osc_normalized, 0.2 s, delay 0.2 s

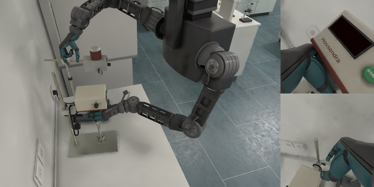R 535 -234 569, -2 47 -88, 92 -34 -20, 20, tips 15 22 124, 15 71 125, 6 43 74, -10 40 66. L 497 -142 305, 64 -77 -10, -77 -64 -1, 96, tips 15 17 121, 21 -110 122, 4 -99 126, -12 -98 122. Base. Camera 669 747 1138, -35 -68 -64, -88 47 -1

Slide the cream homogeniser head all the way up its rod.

[0.115, -0.044, -0.090, 0.001, 0.003, -0.006, 0.59, 0.000, 0.000, 0.000, 0.000, 0.000, 0.000, 0.000, 0.000, 0.000, 0.000, 0.000, 0.000, 0.002, -0.002, 0.104, 0.000, 0.000, 0.000, -0.65, 0.010, -0.083, -0.003, 0.003, 0.049, 0.011, -0.001, 0.053, -0.007, 0.003, 0.052, 0.005, 0.000, 0.000, 0.000]
